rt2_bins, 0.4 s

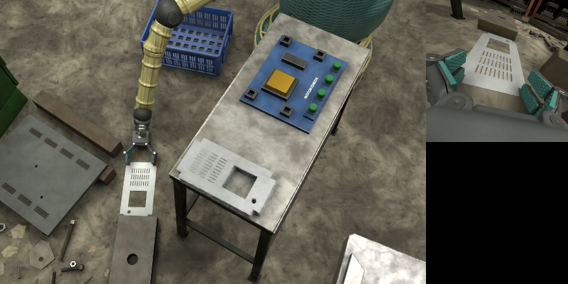R 996 -122 24, 66 68 -30, 72 -70 0, 108. Base. Camera 1239 674 1721, -29 -34 -89, -73 68 -2

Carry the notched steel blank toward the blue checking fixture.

0 128 128 128 128 128 128 14 128 128 128
